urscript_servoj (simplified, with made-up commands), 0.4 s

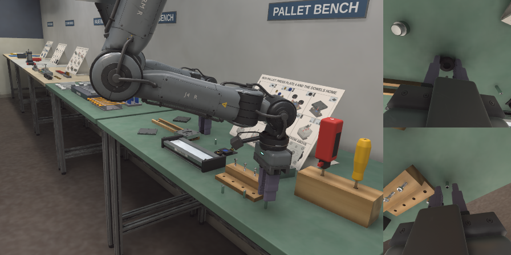R joints -26 -12 20 111 8 -82 -7, 240 -333 45, 0 0 -100, -40 -92 0, 22. L joints 12 1 -2 67 -6 -79 6, 486 235 12, 0 0 -100, -3 -100 0, 30. Torso joints 624. Base. Camera -308 -756 408, 56 77 -29, 81 -58 4
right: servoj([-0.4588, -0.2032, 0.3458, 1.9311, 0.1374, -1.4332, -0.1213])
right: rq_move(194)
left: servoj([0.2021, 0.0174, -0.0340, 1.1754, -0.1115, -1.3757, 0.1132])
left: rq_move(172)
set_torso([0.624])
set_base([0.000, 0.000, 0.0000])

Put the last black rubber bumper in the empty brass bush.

right: servoj([-0.4586, -0.2033, 0.3480, 1.9315, 0.1366, -1.4337, -0.1226])
left: servoj([0.1646, -0.0049, -0.0908, 1.3109, -0.0880, -1.4751, 0.1520])
left: rq_move(254)
